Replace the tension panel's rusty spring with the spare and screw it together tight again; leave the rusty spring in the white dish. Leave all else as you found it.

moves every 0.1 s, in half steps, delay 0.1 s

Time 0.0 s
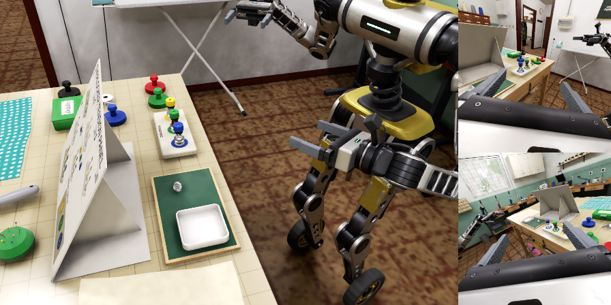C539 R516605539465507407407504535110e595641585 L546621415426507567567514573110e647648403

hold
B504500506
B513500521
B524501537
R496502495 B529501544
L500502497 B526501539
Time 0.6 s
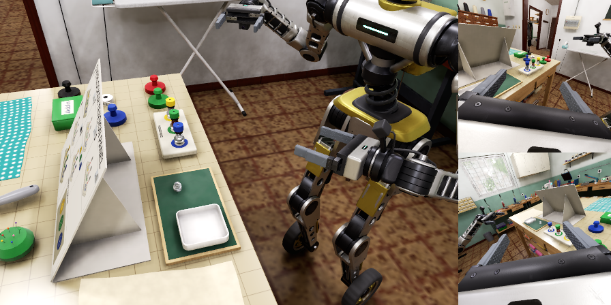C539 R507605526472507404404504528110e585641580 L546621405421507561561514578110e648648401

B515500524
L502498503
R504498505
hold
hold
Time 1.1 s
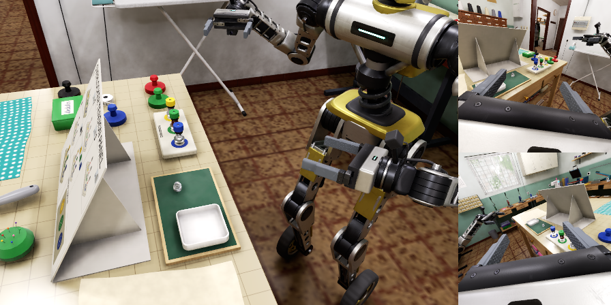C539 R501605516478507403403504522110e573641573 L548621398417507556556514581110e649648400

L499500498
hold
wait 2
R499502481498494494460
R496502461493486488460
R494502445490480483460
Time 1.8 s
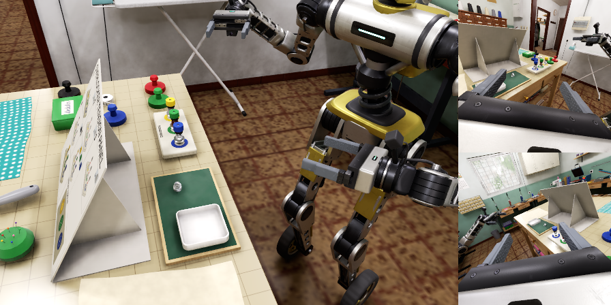C539 R501605515480507402402506520095e572641573 L548621398417507556556514581110e649648400

R496504436489478478474
R496502434488478477500
R499500431488476477500
R501500427493474478500
R505500425500472480500
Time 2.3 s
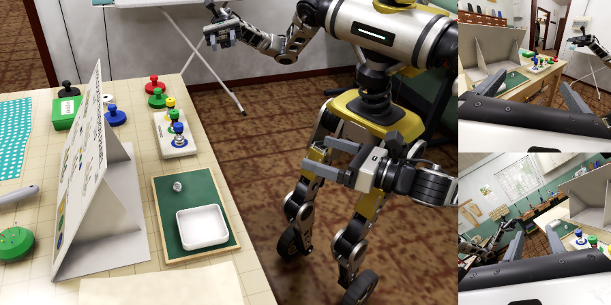C539 R500606495505497400404528495044e559641573 L548621398417507556556514581110e649648400

R511498423503472480500
R515498422506472481500
R518498423509472481500
R519498424511474482500
R524498428517474485500
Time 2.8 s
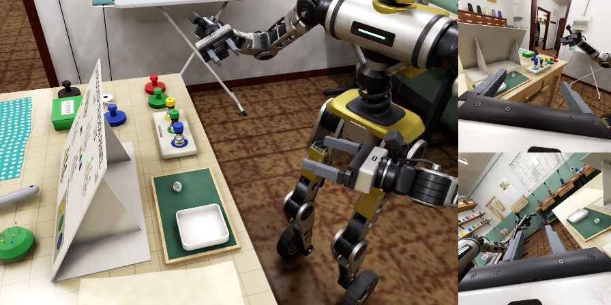C539 R503605475529498404414545474044e538636570 L548621398417507556556514581110e649648399

R527500431521474487500
R527504436522476489500
R527508438525478490500
R526510444529482492500
R524514448531484495500
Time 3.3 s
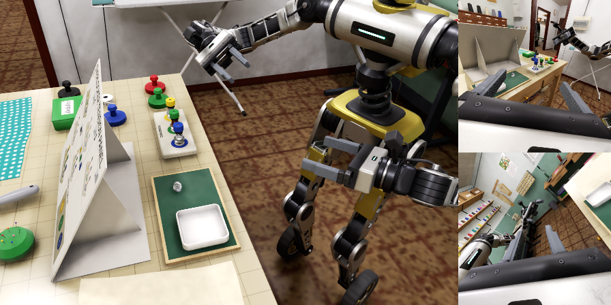C539 R511606455553513416430563465044e517627560 L548621398417507556556514581110e649648399

R523518453533486498500
R521520457533488498500
R516522464533492501500
R510524470534496502500
R503528478535500504500
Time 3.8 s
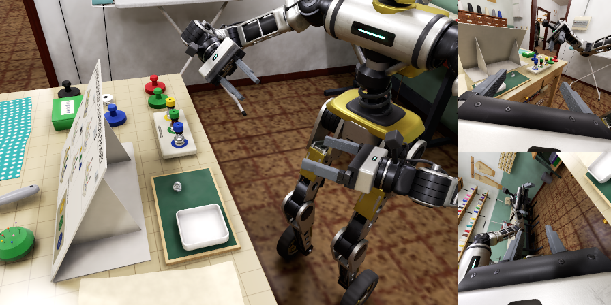C539 R516612443562536430435573480044e506622545 L548621398417507556556514581110e649648399

R500530483536502506500
R495530486535504507500
R490530490534504505500
R485530496534508505500
R480528500531512509500
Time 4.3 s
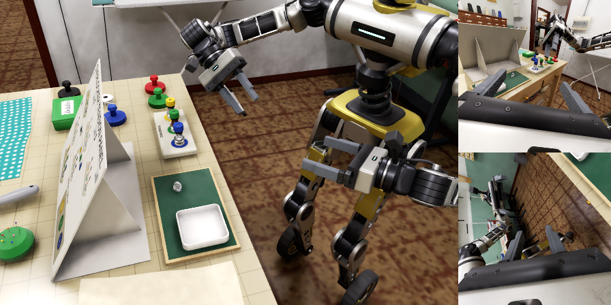C539 R514620439558560445431573507044e500616534 L548621398417507556556514581110e649648400

R474528504530514510500
R469528508531514509500
R465526513531514509500
R463522517530516510500
R461518518528520512500
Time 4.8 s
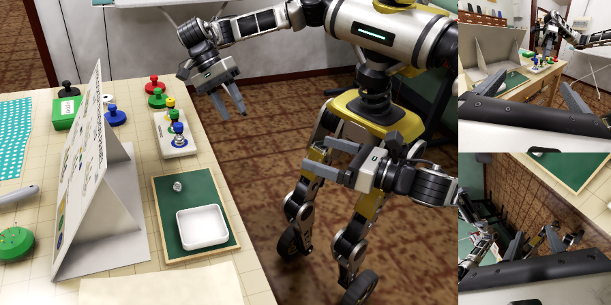C539 R506628441545579459429560536044e497610530 L548621398417507556556514581110e649648400

R457516522525522511500
R453512524525522511500
R451510528524524512500
R451508531524524512500
R450506534524524512500
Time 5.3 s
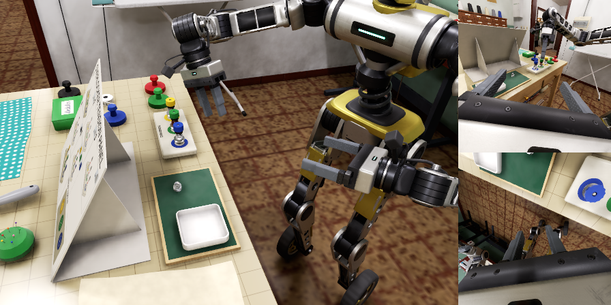C539 R494631448529592472435540564044e496605529 L548621398417507556556514581110e649648400

R449506535523524511500
R447504539521526512500
R446504544519528513500
R445504547517528513500
R444506548517528513500
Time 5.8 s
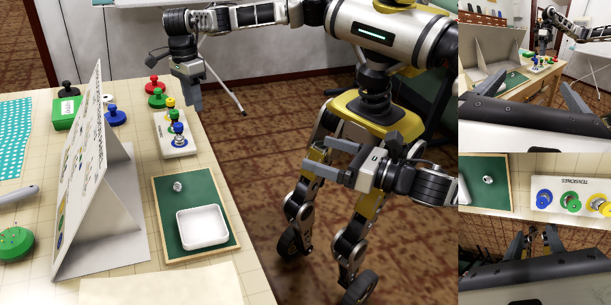C539 R479633459513598486451519585044e495601532 L548621398417507556556514581110e649648400

R447504549518528511500
R453502544515526511500
R460504537515524511500
R473506524510514507500
R485508513504506502500
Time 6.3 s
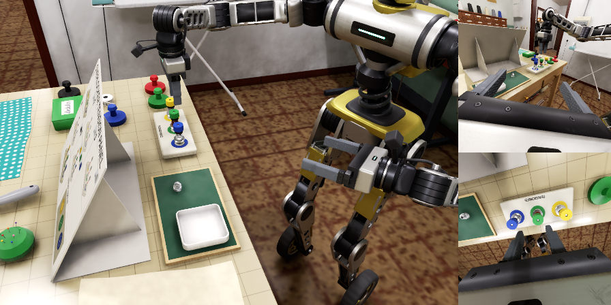C539 R466634471501600499472501596044e495598535 L548621398417507556556514581110e649648400

R493508508501502502500
R497506502
R500504500
R500504500
hold
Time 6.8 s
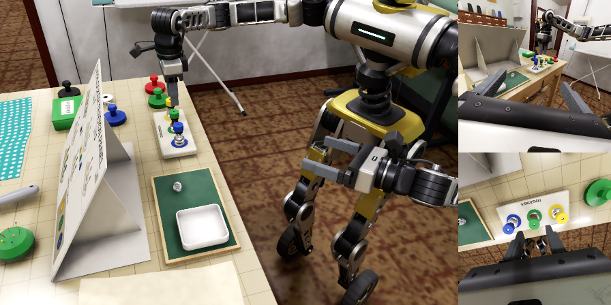C539 R465635473500600500473500596044e495598536 L548621398417507556556514581110e649648400

hold
hold
R500518500
R500536500
R500546500
R500544497
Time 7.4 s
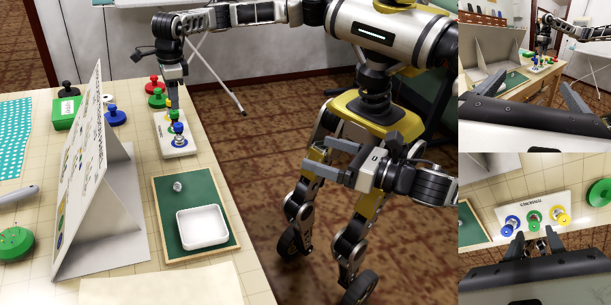C539 R465640473500600500473500596044e495600536 L548621398417507556556514581110e649648400

R499534498
R500522500
R500510500
hold
R500500500
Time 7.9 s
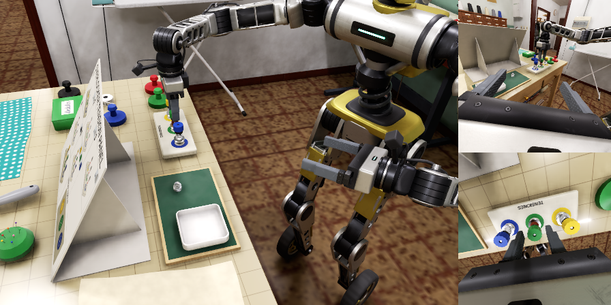C539 R465648472500600500473500596044e496602537 L548621398417507556556514581110e649648400

R500500500500500500473
hold
hold
hold
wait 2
R500500500500454500500
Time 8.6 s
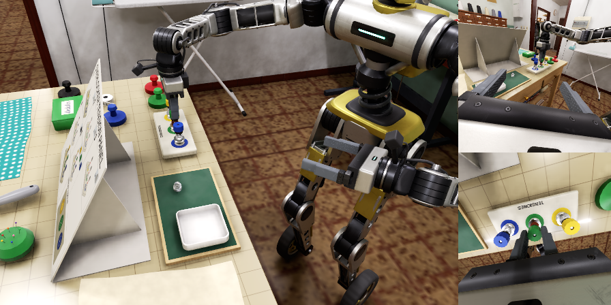C539 R465648472500600500473500596027e496602537 L548621398417507556556514581110e649648400

R500500500500408500500
R500500500500394500500
R500500500500392500500
R500500500500392500500
R500500500500392500500
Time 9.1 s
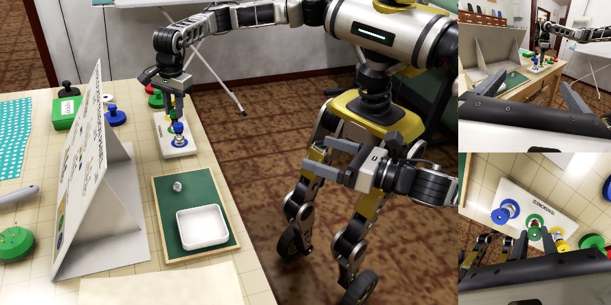C539 R465648472500600500410500543027e496601537 L548621398417507556556514581110e649648400

R500500500500392500500
R500500500500392500500
R500500500500392500500
R500500500500392500500
R500500500500392500500
